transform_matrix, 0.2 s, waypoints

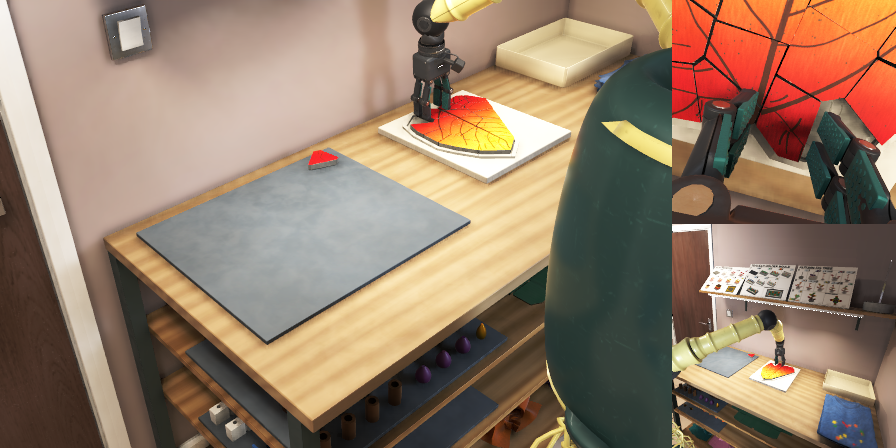R 851 -487 51, 0 -9 -100, 8 99 -9, 57. Base. Camera -217 861 855, 60 -57 -56, -70 -71 -3
matrix: -0.997 0.082 0.004 0.851 0.081 0.993 -0.087 -0.487 -0.011 -0.086 -0.996 0.051; gripper: 0.057
base: 0.000 0.000 0.000

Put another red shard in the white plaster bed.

matrix: -0.997 0.082 0.007 0.853 0.082 0.993 -0.084 -0.471 -0.014 -0.083 -0.996 0.071
